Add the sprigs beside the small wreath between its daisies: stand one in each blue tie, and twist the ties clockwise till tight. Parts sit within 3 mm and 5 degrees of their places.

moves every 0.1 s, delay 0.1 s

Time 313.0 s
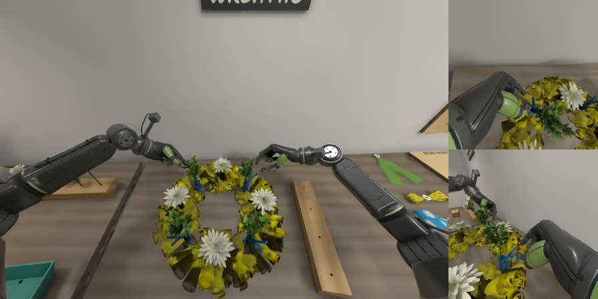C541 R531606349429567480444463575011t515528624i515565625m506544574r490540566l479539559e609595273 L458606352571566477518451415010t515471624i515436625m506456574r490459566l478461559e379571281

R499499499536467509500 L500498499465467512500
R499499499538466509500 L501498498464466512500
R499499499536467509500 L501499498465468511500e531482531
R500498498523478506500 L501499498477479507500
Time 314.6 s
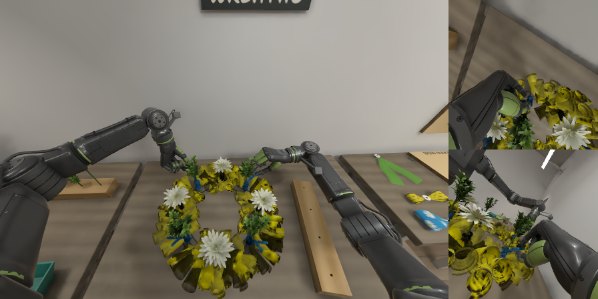C541 R526613346429567480433426494004t515532624i516559625m506544574r490540566l479539559e588602288 L463611350570567476564426482003t515467624i516440625m506456574r490459566l478461559e395564299

R497503496t500503500i500495500 L502503496503503499500t500496500i500505500
Rt500503501i501495500 Lt500496500i501505500
R500499499498502499500i501495500 L500500499503502499500t500496500i501505500
R500500499484515496500t500504500i500497500 L500500499514513495500t500496500i501505500
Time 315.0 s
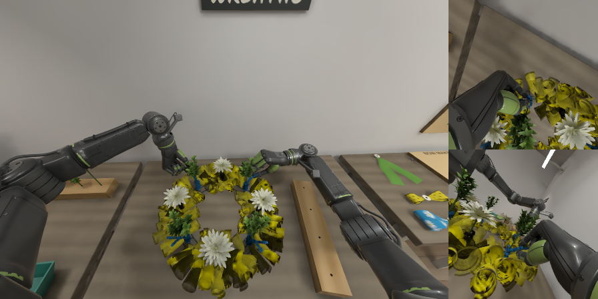C541 R525614345429567480432427495000t515535625i516554626m506544574r490540566l479539559e587604287 L464613349570567475563426477000t515462624i516446626m506456574r490459566l478461559e394565298

R500500499470528492500t500506500i500500499e529506469 L500499499526525491500t500496500
R501499498465534490500t500506500 L500498499532530489500t500497499i500503499r500500499
R501499498464534490500t500505500 L500499499531529489500t501496498i501505498m500500497r500500497l501500498
R500499499467532492500t501504498i501494498m500500499r500500499e536477481 L500499499520518493500t501495498i501505498
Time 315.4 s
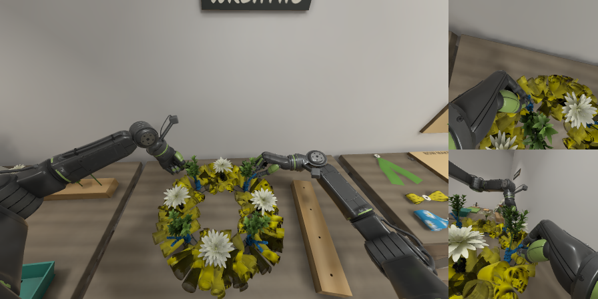C541 R525614345429568479433446551000t514539625i517552626m506544574r490540566l479539559e598605276 L464613349570567475536437431000t515460624i517449625m506456574r490459566l478461559e386568290

R500499500470529493500t502507497i502491497m500500497r500500497l500500498e538459492 Lt500494499m500500497r500500497l501500497
R501499500473527493500i501493498l501500497e533449502 L501498500501501499500t499494499i500503499m500500497r500500497
R501499499475524494500t502512497i501493498m500500497r500500497e524450507 Lt499495499i500501500m500500499r500500499
R500499498477522495500t502511497m500500497r500500497l501501498 Lt499496499i500499500m500500501r500500501l500500501
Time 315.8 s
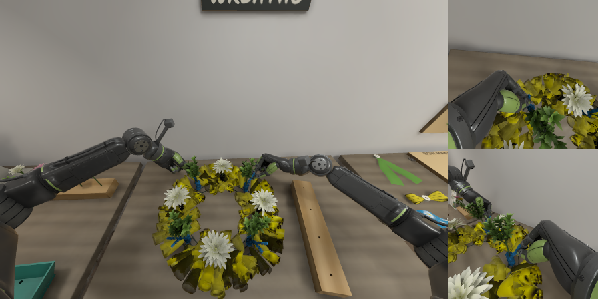C541 R525615345429568480460485590000t514538625i518548625m506544572r490540563l479539557e613589272 L464613349570567475525444421000t516461625i517450625m506456570r490460562l479461556e382570285

R500499498477522494500m500500497r500500497l500500498 Lt500492498i501507498l500500502
R499499498475523494500i501492497m500500497r500500497l500500498 Lm500501500r499500500l500499500
R499499499474524493500m500500497r500500497l500500498 Lm500500498r499499498
R499499499472527492500m500500497r500501498l500501498
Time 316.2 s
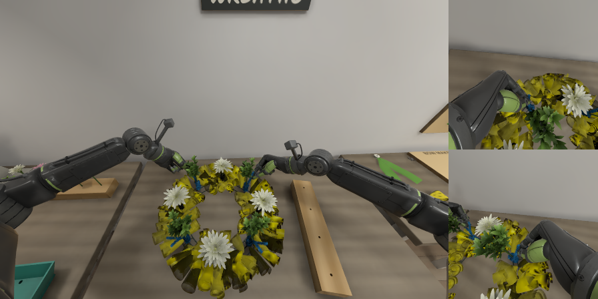C541 R525615345429567479492522597000t512539625i517549625m506544568r490540560l479540554e617577276 L464613349570567475525444421000t516460625i517449626m506457571r490460563l479460557e382570285

R499499498467531492500m500500497e485489526 Ll500500499
R499499498464534491500r500501499l500501499 Lm500500499
R499499499462535490500r499501499 Lr500500499
R499499498462535490500
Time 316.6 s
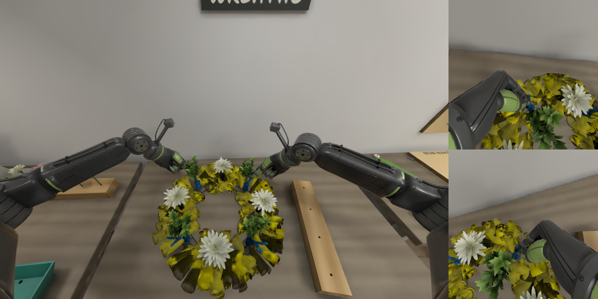C541 R525615345428567481539562568000t512539625i517548625m506544565r490541558l478541553e611573286 L464613349570567475525444421000t516460625i517449626m506456569r490459561l478460556e382570285

R498499498462534490500m500501500r500501499
R498499498467529492500
R498498498482516495500
R499498497494504499500
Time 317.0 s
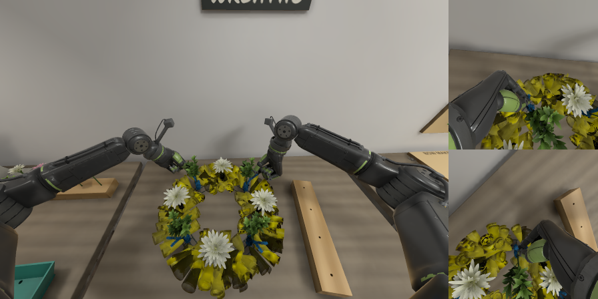C541 R526615344429568481567573508000t512539625i517548625m506545565r490542557l478541552e599570298 L464613349570567475525444421000t516460625i517449626m507456569r490459561l478460556e383570285

hold
R499499498i501493497
Rt503507498i501495498m500499501r500500501
Rl500500501 Li501506498
R499498499t503504499i500499500m500499503r500499502 Lt499497499i500503499m500500503r500500502l500500502
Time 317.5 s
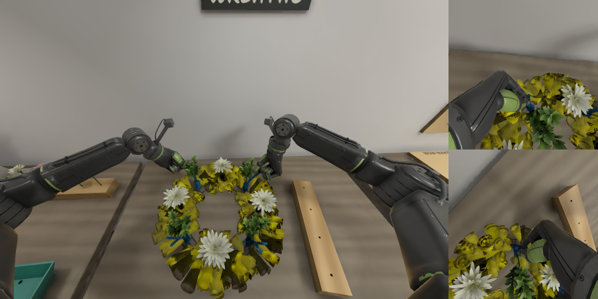C541 R525615344429567480568573506000t512539625i517548624m506544565r490542558l478541552e597570299 L464613349570567475525444421000t516460625i517448626m507456569r490459561l478460556e382570285

R500497500t503497499i499507501m500499505l500499502 L500498500t500502500i500497500m500500504r500501503
R503493502t503491500i498517502m500500506r500499507l501498504 L497494503t499512499i498485500m500500504
R507490505t502489500i498515500m500500506l500499503 L494489506t499513499i498483500m500500503r500500502l500500502
R513486505i498514499m500500504 L489485506i499489499r500500502
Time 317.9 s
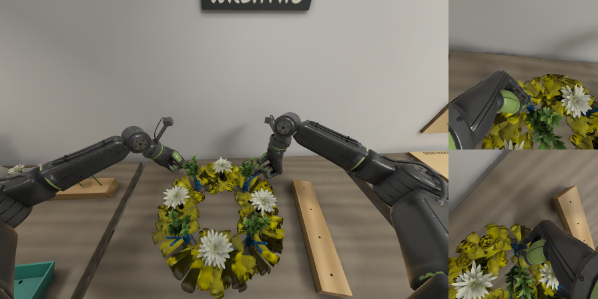C541 R526613345429567480567574506001t515534624i516557627m506543571r490541562l479539556e597569299 L463611350571567475525444421001t515465625i516441626m507456573r490460564l478460557e383570285

R517483505501499500500i499506499m500500502l500500502 L485483506t500504500i500498500r500500502
R513487503513488503500t500499500i500502500m500500501r500500501 L488487504
R505495500527475507500e525501479 Ll501501501
R501500499535467510500i500499500l501500502 Lt500499500
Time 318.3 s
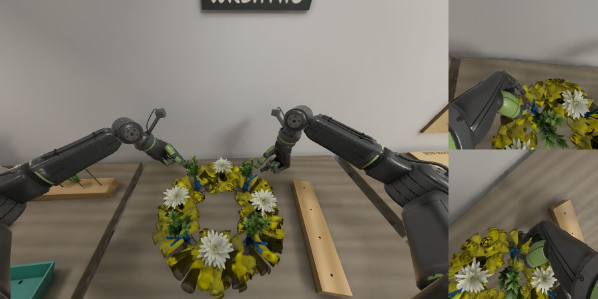C541 R532608347429567480563574524011t515528624i515565625m507543574r490541566l478539558e601567297 L458606353571567475525444421011t515472624i515435626m507456574r490460566l478460559e382568285

R501499499537465510500
R501499499537466510500
R500499500537466510500
R500499500535468510500
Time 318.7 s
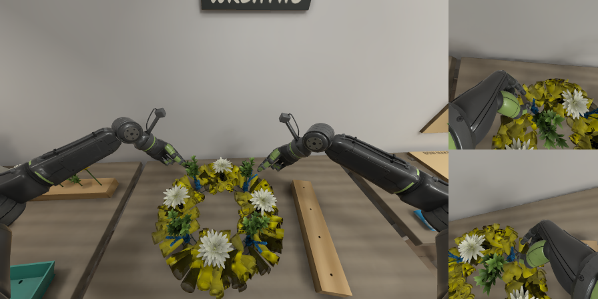C541 R531608348429567479523550584011t515528624i515565625m507543574r490541566l479539560e613571284 L458606353570567476525444421010t515471624i515435626m507456574r490460566l479461560e381567285

R500499500531471509500
R500499500529474508500
R500499500528475508500e499521489
R499499500527475507500e490535493
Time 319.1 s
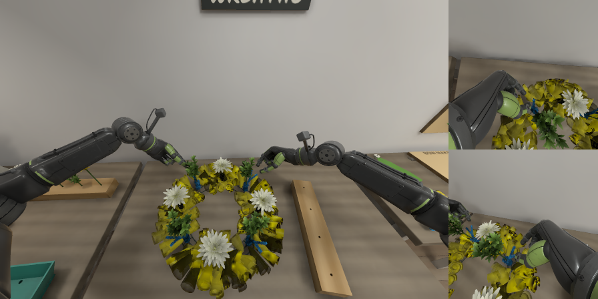C541 R531607348429567479478506597011t515528624i515565625m507543574r490541566l479539560e618577274 L458606353570567475525444421010t515471624i515435626m507456574r490460566l479461560e381568285

R499499500528474507500e478548497
R499500499530472508500e467553502
R500500499532470509500
R500499499535468509500
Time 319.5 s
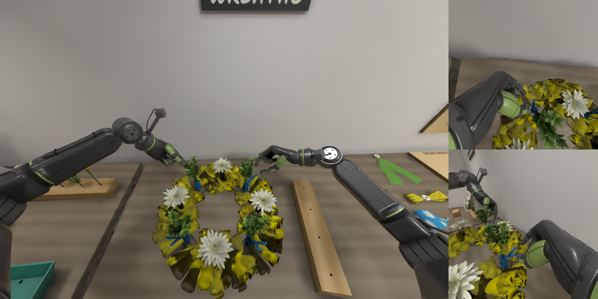C541 R531608348429567479444463574011t515528624i515565625m507543574r490541566l479539560e609595272 L458606353570567475525444421010t515471624i515435626m507456574r490460566l479461560e381568285

R500498499537466509500
R499498499538465510500
R499498499534468509500
R499498498520481505500
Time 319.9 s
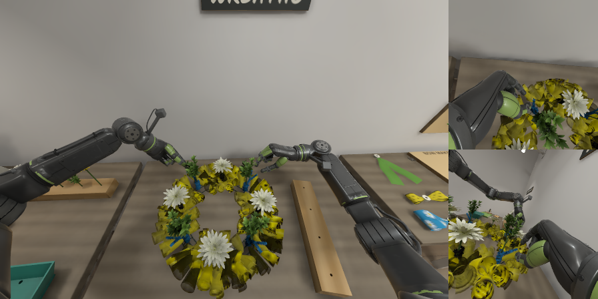C541 R531607348428566480431428510011t515528624i515565625m507543574r490541566l479539560e594602284 L458606353570567475525444421010t515471624i515435626m507456574r490460566l479461560e381568285

R500499498507493501500
hold
hold
hold
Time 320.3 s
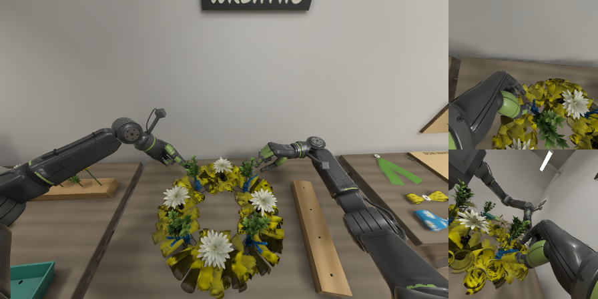C541 R531607348428567479433426494011t515528624i515565625m507543574r490541566l479539560e589600290 L458606353570567476525444421010t515471624i515435626m507456574r490460566l479461560e381568285

R500499500
hold
R498501498t500505500i500495500
R491507495
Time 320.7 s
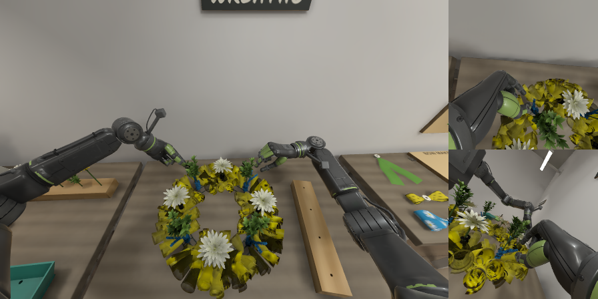C541 R531607348429567479433426494010t515529624i515565625m507543574r490541566l479539560e589599290 L458606353570567475525444421010t515471624i515435626m507456574r490460566l479461560e382568285

R484513492t500505500i501495500
R486513491500501500500t500505500i501495500
R491510492t500505500i501495500
R496506495t500505500i500495500
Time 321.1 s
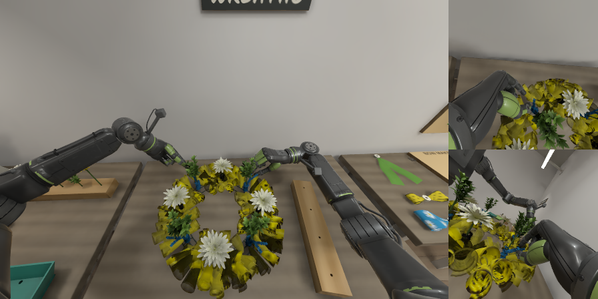C541 R526613345428567480433426495001t515535625i516558626m507543574r490541566l479539560e588603287 L458606353570567475525444421010t515471624i515435626m507456574r490460566l479461560e382568285

R498503496t500499500i500495500
Rt500499500i500495500
R499499498498502499500t501504499i500497499
R500499499488511496500t502507498i501497498m500500498r500500498l500500498
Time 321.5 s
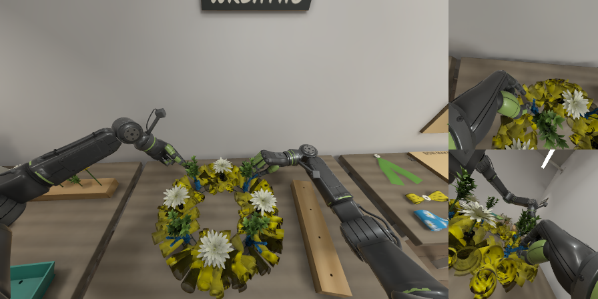C541 R525614344428567480433426495000t514536625i516553626m506543574r490541566l479539560e587605286 L458606353570567475525444421010t515471624i515435626m507456574r490460566l479461560e381568285

R500500499481518495500i501498498m500500497r500500497
R501499499487513497500t502509499i501496499m500500497l500500497
Rm500500497r500500497
Rt503509499i500496499m500500497l500500498
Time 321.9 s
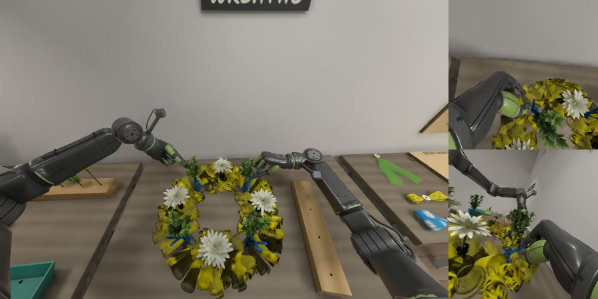C541 R525614344429567480430432521000t512538625i517550625m507543571r490541563l479539557e592607280 L458606353570567475525444421010t515471624i515435626m507456574r490460566l479461560e381568285

R499499499t503509498r499501498l500501498
L499496499
R500498499t504503499i500501500m500500501r500500501l500500501 L495485500501500500500
R502497500t504495499i499509500m500500504r500499503 L490474501504501500500
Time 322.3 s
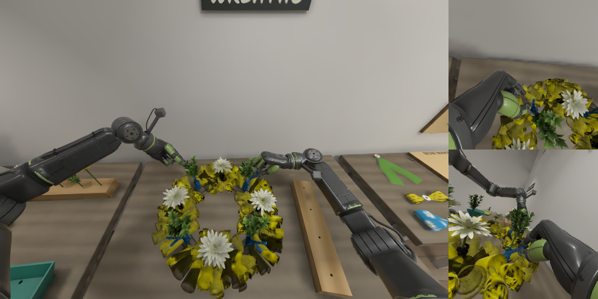C541 R525614344428567480430432521000t511539625i517551625m507544569r490541561l478540555e592607280 L458605353570567475525444421010t515471624i515435626m507456574r490460566l479461560e381567285

R505492503t504490499i498514500m500500505r500498503l500500503 L489465501512504498500
R508487506t504490500i498514500r500499503l500500502 L489460501521507497500e484490480
R513484506t503492500r500500502 L488462500526509497500
R517481504499501499500t501497500i500503500l500500501 L489469500527510498500
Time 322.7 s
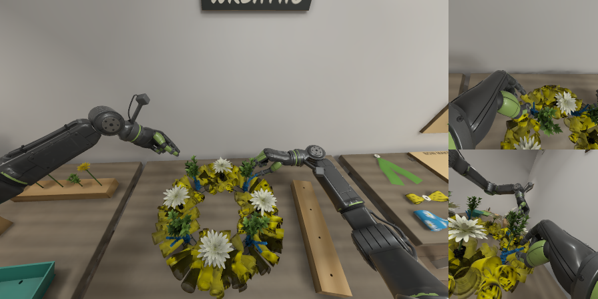C541 R527611346428567480430432521009t515530624i515564625m507544574r490539565l478540558e593605281 L453590354571569486518463409010t515471624i515435626m507456574r490460566l479461560e377564280

R517475504498503499500 L490477500526510499500
R515470504496506499500t499501500i500499500 L491483500523509500500
R512469504489515497500e522488490 L494491499514505500500
R510471504482524496500l501499501e531486481 L498497499505501500500
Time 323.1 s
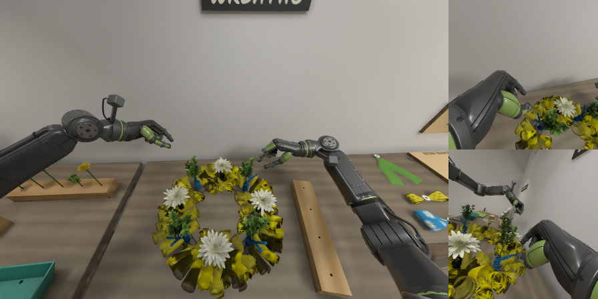C541 R534600349428567482431435531011t515528624i515565625m507544574r490540566l478540559e597601283 L448581356570571502504498400010t515471624i515435626m507456574r490460566l479461560e371563270

R510473503479527496500
R510473504479528496500
R510476505479528496500
R509480505478528497500
